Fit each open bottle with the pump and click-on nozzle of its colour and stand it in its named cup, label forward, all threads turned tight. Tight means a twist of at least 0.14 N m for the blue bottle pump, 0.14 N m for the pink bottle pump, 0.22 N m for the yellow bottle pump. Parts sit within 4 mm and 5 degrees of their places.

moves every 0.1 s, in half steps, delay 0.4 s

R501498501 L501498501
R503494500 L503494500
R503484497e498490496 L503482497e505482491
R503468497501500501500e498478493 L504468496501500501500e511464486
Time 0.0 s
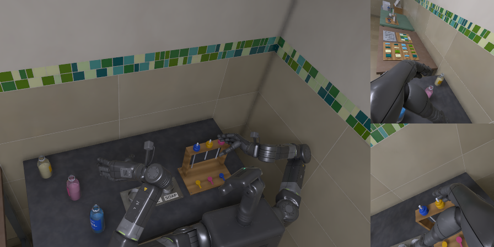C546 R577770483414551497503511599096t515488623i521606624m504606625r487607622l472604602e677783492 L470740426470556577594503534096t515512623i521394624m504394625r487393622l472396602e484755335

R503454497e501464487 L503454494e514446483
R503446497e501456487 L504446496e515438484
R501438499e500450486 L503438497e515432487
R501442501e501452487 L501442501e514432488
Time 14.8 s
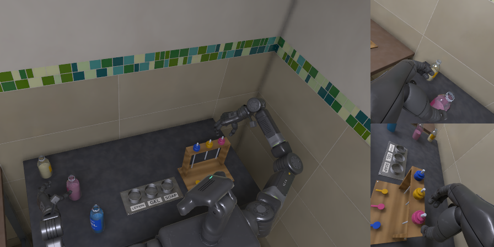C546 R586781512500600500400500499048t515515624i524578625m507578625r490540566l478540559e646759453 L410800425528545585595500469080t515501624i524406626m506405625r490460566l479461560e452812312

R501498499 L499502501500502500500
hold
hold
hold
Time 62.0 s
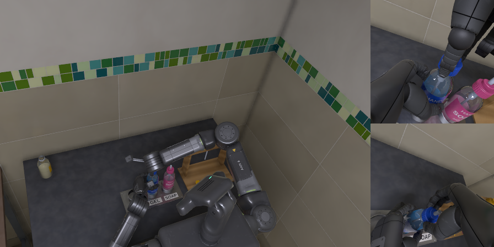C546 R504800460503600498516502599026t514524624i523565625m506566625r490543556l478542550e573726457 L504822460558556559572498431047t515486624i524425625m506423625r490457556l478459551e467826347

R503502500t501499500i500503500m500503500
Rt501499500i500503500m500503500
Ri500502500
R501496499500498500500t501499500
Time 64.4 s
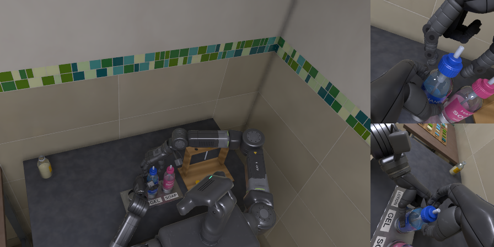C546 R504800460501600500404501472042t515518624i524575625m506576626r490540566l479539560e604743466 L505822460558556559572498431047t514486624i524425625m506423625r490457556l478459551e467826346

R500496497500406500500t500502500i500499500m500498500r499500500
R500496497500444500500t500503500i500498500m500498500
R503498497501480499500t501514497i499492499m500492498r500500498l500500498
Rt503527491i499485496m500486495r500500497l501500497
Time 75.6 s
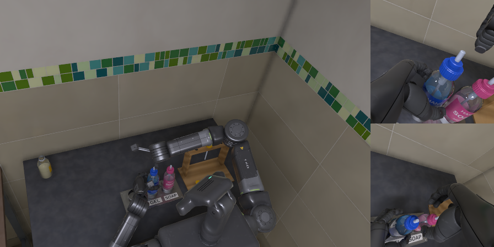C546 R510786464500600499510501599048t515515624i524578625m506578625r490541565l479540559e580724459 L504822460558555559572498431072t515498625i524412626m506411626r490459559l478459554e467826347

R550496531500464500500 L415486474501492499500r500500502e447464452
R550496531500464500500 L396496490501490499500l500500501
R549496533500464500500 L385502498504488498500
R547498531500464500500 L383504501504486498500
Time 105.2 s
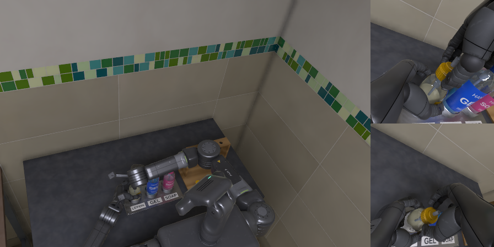C546 R485813450501600500486501599041t514518624i524575625m507575625r490540566l479539559e560755455 L486829451573546551558500418050t515487624i524424625m506421625r490457556l478458551e444810331

R500496500500422503500 Lt500503500i499494500m500495500r500502507l501503505
R501496501500462503500 Lm500497500l501502504
R501498499 Lm500498500r500501505l500500503
Li500499500r500500502l500500502
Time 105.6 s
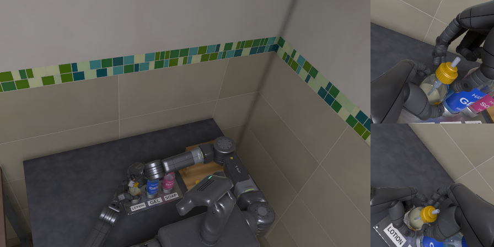C546 R485813450501600500419501558042t515518624i524575625m507575625r490540566l479539559e580756463 L486829451573545551558499418058t515490624i524419625m506416625r490459559l478459554e444810331

Lr500500502l500500502
Rt500501500i500499500m500498500 Lt500501500i500498500m500499500
Rt500505500i500496500m500495500 Lt500507500i500493500m500493500
Lt500508500i500492500
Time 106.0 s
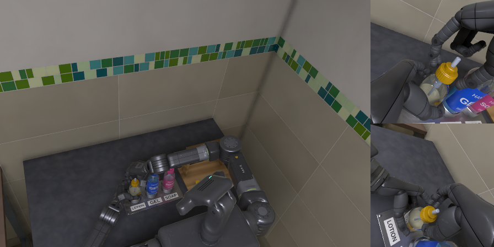C546 R485812450500600500410500543042t515518624i524575625m507575625r490540566l479539559e583755464 L486829451573545551558499418064t515493624i523414625m506413625r490460564l479460558e444810331

Ri500496500m500495500 Lm500494500
Rt500504500i500496500m500495500
Ri500496500m500495500
Rt500499500i500496500m500495500
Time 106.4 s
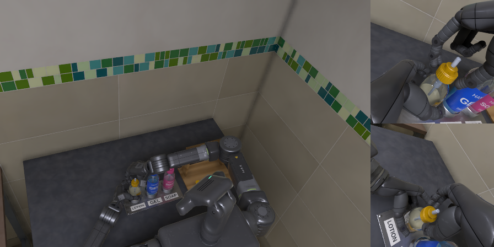C546 R485812450500600500410500544037t515521624i524573625m507572625r490540566l479539559e583755464 L486829451573545551558499418072t515496624i523410625m506410625r490460566l478461559e444810331

Rt500503499i500499500m500499499
Rt501513497i499496499m499495498r500500499l500501499
Rt502524494i499492498m499492496r500500497l501500497
Rt503526493i499489497m499489496
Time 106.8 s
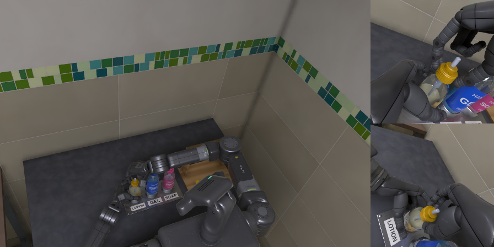C546 R485812450500600500410500544030t515523624i524569625m507567626r490540566l479539559e583755464 L486829451573545551558499418080t515501624i524406625m506406625r490460566l478461559e444810331

Ri499488497r500500497l501501497 L490492490
R503498500500502500500i498486496m500488495r500500497l501501497 L474484481
R503498500500534500500t502524492 L461478471
R501498499500574500500r500500497l500500498e450502486 L460476467
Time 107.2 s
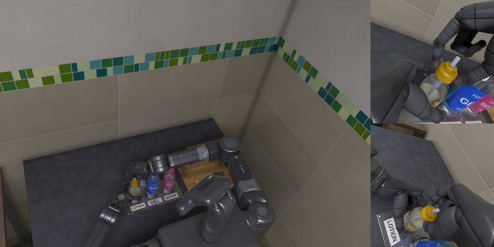C546 R485812450500600500410500544027t515526624i524569625m506566625r490540564l479539557e583755464 L486829451573545551558499418080t515501624i524406625m506406625r490460566l478461559e444810331

R501498496500602500500 L460476467
R501498499501612499500t503524492m499488496r500501497l500500498e410504467 L460478470
R503498500501614499500 L473484479
R503498500501614499500 L490490490
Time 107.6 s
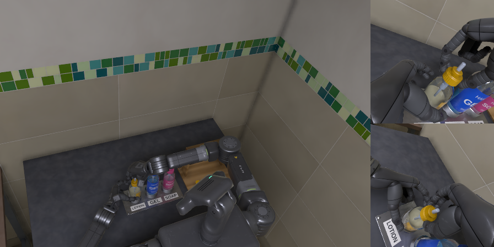C546 R485812451500600499421501562026t514526624i524568625m506565625r490540560l479540554e580756463 L480826446573546551558499418080t515501624i524406625m506406625r490460566l478461559e439804326

R503498500501614499500t505524492r499501499l500501499e408520446 L501496499
R504498498501612499500e414514443
R504498498501580499500
R503498497r500501499l500501499
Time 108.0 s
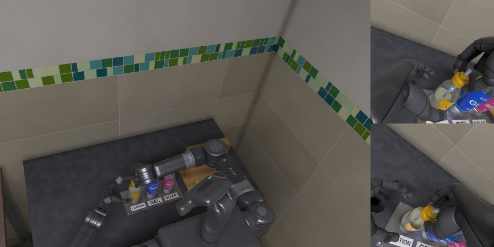C546 R485812450500600499483501599026t513526624i524568625m505565625r490541558l479540552e563758456 L474823442573545551558499418080t515501624i524406625m506406625r490460566l478461559e434796322

R503498500500510500500e490494493
hold
hold
hold
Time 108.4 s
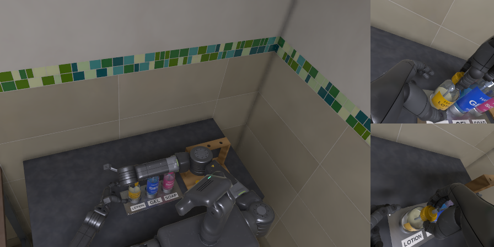C546 R485812450500600500537500593026t515526624i524568625m505565625r490542557l478541551e552760449 L474823442573545551558499418080t515501624i524406625m506406625r490460566l478461559e434796322

R504496498500494500500 L496478499502508507500
R504494498501490501500 L492458500505518515500
R506494500501488501500 L484440502508526524500
R504496498501490501500 L483438500508528527500t500498500i500502500m500503500e450398521
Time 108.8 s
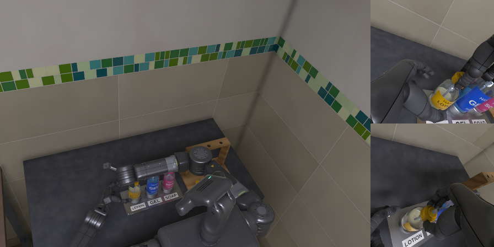C546 R485812450500600499537500593026t515526624i524568625m505565625r490542556l478542551e552759449 L474823442573545551558499418080t515501624i524406625m506406625r490460566l478461559e434796322

R504498498 L480440498508526527500t500495500i500505500m500505500e464410515
R504500498t502522493i498488497m500491496r500501499 L483448498508526527500m500505500e479440508
R504498498500498500500t501510498i499495499m500496499r500501500 L483452498509528525500t500495500i500505500m500505500
Rt500499500i501500500m500501500r500499500 L487456499509530525500t500495500i500505500m500505500
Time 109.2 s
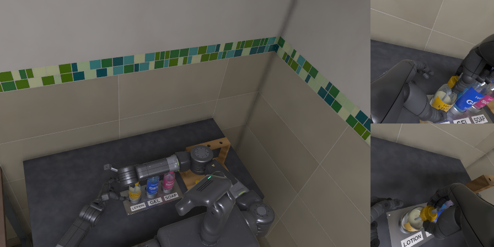C546 R486812450500600500532500595026t515526624i524568625m505565625r490542556l478542551e553759450 L472816442574552544547508412080t515501624i524406625m506406625r490460566l478461559e428786325

Ri500501500r500499500 L486458500509532528500t500495500i500505500m500505500
Rt500499500i500502500m500501500 L486462500509532528500t500495500i500505500m500505500
R501480499t500499500i500502500m500502500 L484466499509532528500t500495500i500505500m500505500
R501456499t500497500i500504500m500504500e497470500 L484468499509532528500t500495500i500505500m500505500
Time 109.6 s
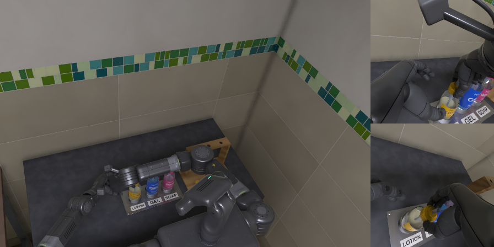C546 R486812450500600500530500596028t515525624i524569625m505565625r490543556l478542551e554759450 L467806442570563533526520406067t515495624i523413625m506413625r490460566l478461559e422773327

R501434499t500491500i500509500m500513500r500499502l501498502e499442501 L484470499509530528500t500496500i500505500m500505500
R503426500t500492500i500507500m501511500r500499506l501498505e496430499 L484472499509530528500t500496500i500505500m500505500
R504426498i500504500m501507500r500499505l500499504e498426496 L483474498509530528500t500496500i500505500m500505500e498500514
R504428498l500499503e498430493 L486476498509530528500t500496500i500505500m500505500e498496528
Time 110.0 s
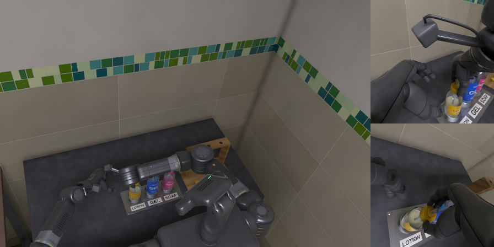C546 R486811450500600500530500596031t515523624i524571625m505568626r490542556l478542551e554759450 L463801441564573524504528404057t515490624i523418625m506418625r490460566l478461559e422773329

R503448500r500500505l500500504e497444492 L490482499506522522500t500496500i500505500m500505500
R503472500e497474494 L497490500503512511500t500496500i500505500m500505500
Rr500500504l501500504 Lt500496500i500505500m500505500
Rt500501500 Lt500496500i500505500m500505500
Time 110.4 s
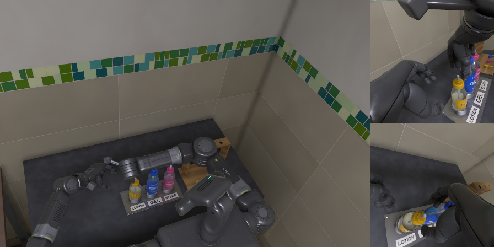C546 R486797450500600500529500596048t515515624i524578625m506579626r490541561l478540555e554747450 L459796441554583517480532408046t515485624i523424625m506424625r490460566l478461559e422773334

Lt500496500i500505500m500505500
Lt500496500i500505500m500505500
Lt500495500i500505500m500505500
L504498498t500495500i500505500m500505500
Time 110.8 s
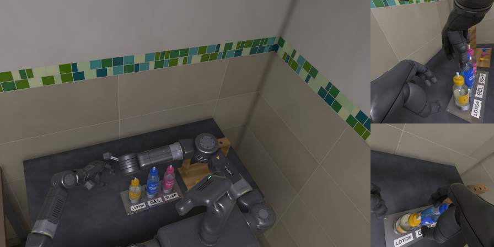C546 R486792450500600500530500596049t515515624i524578625m506579626r490540566l479539559e554740450 L458795441549586515470532410034t515480624i523431625m506431625r490460566l478461559e422773337

Lt500495500i500505500m500505500
Lt500495500i500505500m500505500
Lt500495500i500505500m500505500
Lt500495500i500504500m500504500
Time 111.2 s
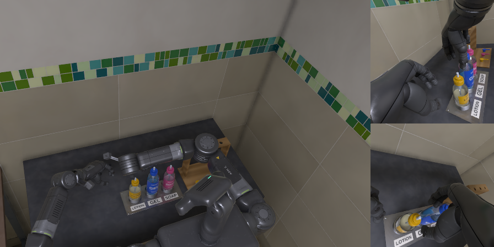C546 R486792450500600500530500596048t515515624i524578625m506579626r490540566l479539560e554740450 L458795441549586515470532410023t515475624i523437625m506437625r490460566l478461559e422773337

Lt500495500
Lt500495500
Lt500495500
Lt500494498i500503499m500503499 B498500500
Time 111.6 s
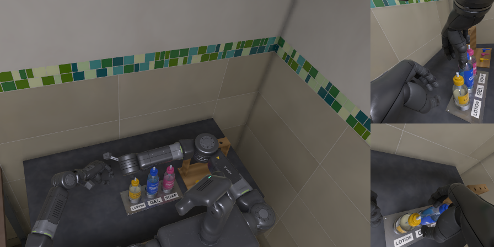C546 R486792450500600500530500596048t515515624i524578625m506579626r490540566l479539560e554740450 L458795441549586515471532410011t515469624i523443626m506443625r490460566l478461559e422773337

Lt500498500i500501500m501500500 B489500500
Lm500499500 B474500501
Lm500499501 B458501502
Li500499500 B449501502
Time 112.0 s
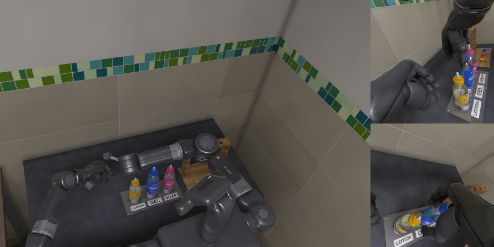C546 R486793450500600500530500596048t515515624i524578625m506579626r490540566l479539560e554740450 L458795441549586515471532410004t515463624i523444625m506445625r490460566l478461559e422773336

B447500502
B452500502
B465500502
B482500501
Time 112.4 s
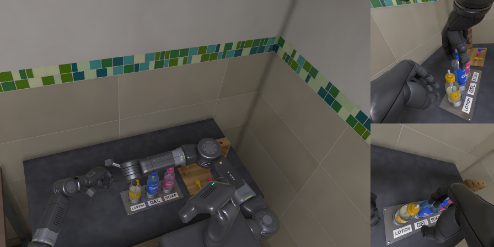C546 R490793440500600500529500596048t515515624i524578625m506579626r490540566l479539560e557740442 L462795431549586514471532410003t515463624i523445626m506444625r490460566l478461559e425772327

hold
hold
hold
hold
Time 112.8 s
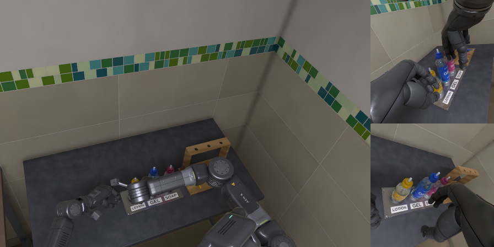C546 R498792421499600501529499596048t515515624i524578625m506579626r490540566l479539560e565740424 L471794411549586516471533410003t515463624i524444625m506444626r490460566l478461559e434773310

R507492490501500501500
hold
R504498498
hold
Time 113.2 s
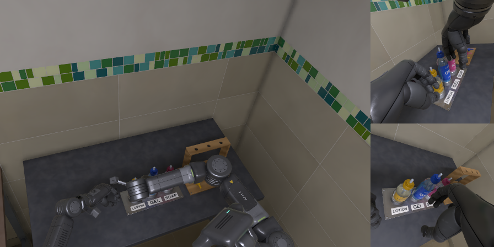C546 R497793424500600500529500596048t515515624i524578625m506579626r490540566l479539560e565740423 L469796415549586515471532410003t515463624i524444625m506444626r490460566l478461559e434773309

hold
hold
hold
Rt500498500i499502500m500498499
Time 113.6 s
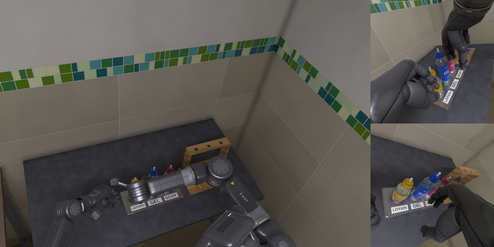C546 R497792422499600501529500596048t515515624i524578625m506579626r490540566l479539560e565740423 L470795413549586515471532410003t515463624i524444625m506444626r490460566l478461559e434773309

Rt500492501i498510501m499485492
Rt500482501i494520501m499473477
Rt500476499i494523498m499469462
Rt501480498i494517497m500480459
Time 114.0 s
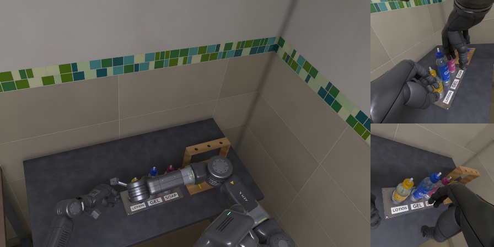C546 R497793423500600500529500596048t515515624i524578625m506578626r490540566l479539560e565740423 L470795413549586515471532410003t515463624i524444625m506444626r490460566l478461559e434773309

Ri498509498m500492476
Rt500496499i498503499m501498490
Rm501500495
Rt500505501i499499500
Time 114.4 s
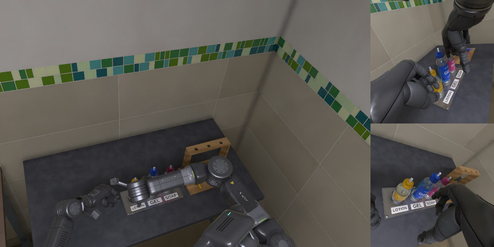C546 R497793423500600500529500596064t515495625i518600626m505547595r490540566l479539560e565740423 L470795413549586515471532410003t515463624i524444625m506444626r490460566l478461559e434773309

R514504505504490496500t500511501i499495501 L497496509500502503500
R529514513511478491500t500511501i499490501 L491494519503506506500
R541522520514466488500t500513500i500489500 L485492530503508508500
R546524522515464487500t500512500i500493499 L485492533503510508500
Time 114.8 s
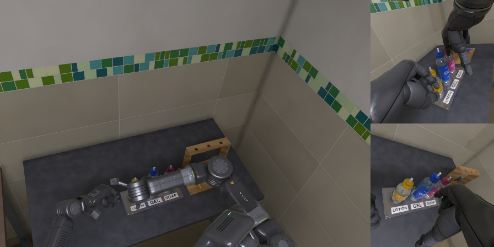C546 R497792423500600500529500596071t515488623i516604624m506544576r490540566l479539560e565740423 L470795413549586515471532410003t515463624i524444625m506444626r490460566l478461559e434773309

R546524522515462487500t500512500i500492499 L481490537502510510500
R546524522517464485500t500514500i500489500 L477490539503512511500
R544524520517464485500t500512500i500488500 L474488542505512513500
R544524520517464485500t500510500i500488500e539486517 L476488543505514513500
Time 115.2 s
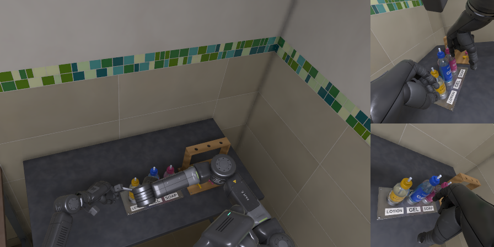C546 R504796426505599509510491599048t515505624i515590626m506544574r490540566l479539560e571740427 L467794418546588514466532412003t515463624i524444625m506444626r490460566l478461559e435774315

R544524520515464487500t500509500i500488500e540482516 L477488542505514513500
R546522522515464487500t500508500i500488500e544486517 L478488537503514514500
R547524520515464487500t500499500i500497500e543492516 L480490533503512514500
R547524520515464487500t501517495i502482495m500500498r500500498l500500498 L481488532503512514500
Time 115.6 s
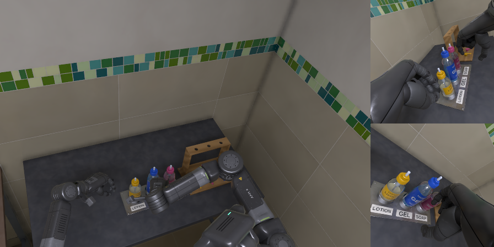C546 R511801431511597520488481597029t515518624i515579625m506544574r490540566l479539560e577739430 L462793425541590513458532415003t515463624i524444625m506444626r490460566l478461559e436774323

R546524519515464487500t500502500i500497500m499500500r499500500l499500500 L482490527505514513500
R546524522515464487500t500503500r500500501l500500501 L485490522505514513500
R546524522515464487500t501510497i501491497m500500499r499500500l501500500 L486490517505514513500
R549524522517464485500t500498501i500503501m501500500r501500500l501500500e548486510 L489488514503512514500
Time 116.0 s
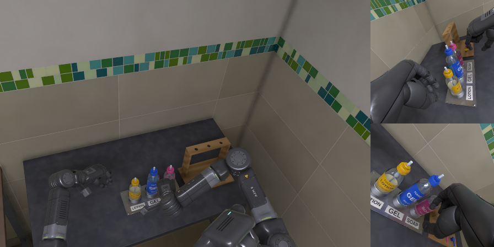C546 R519805435513593533463473589017t515524624i515569625m506544574r490540566l479539560e585736433 L457792432535593511447529420003t515463624i524444625m506444626r490460566l478461559e438773334

R547524520517464485500i499503501r500499500e547492509 L492488512503514514500
R547526520515464487500m500500501r500500501e560510513 L493488507505514513500
R547526520515464487500e580532518 L493488504505514513500
R549528522515462487500e595546516 L494490503505512513500
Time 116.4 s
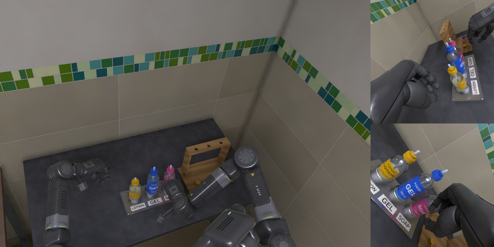C546 R529811441511587547438469572000t516536622i516557623m506544573r490540566l479539559e596734436 L453790437527596511437526427003t515463624i524444625m506444626r490460566l478461559e441769344

R547526523515464487500e601548510 L497490503503512511500
R549526522515464487500e606548505 L496490502503510511500
R547524523515464487500e609546493 L497490500503510508500
R547524520515464487500e610542486 L497494500503508508500
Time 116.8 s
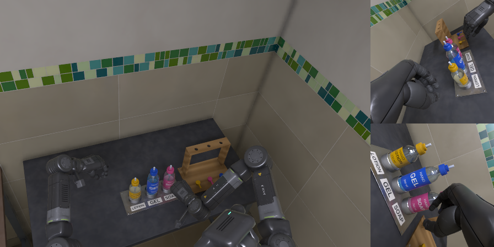C546 R536815445507582557422469554011t515528625i515565626m506544574r490540566l479539559e606736438 L451788438521597511429523433003t515463624i524444625m506444626r490460566l478461559e442766347

R547524523515462487500e608540476 L499494499502506507500
R547524523517462488500e604536469
R549526524515464487500e602540462
R547526523515464487500e591534460 L501498499
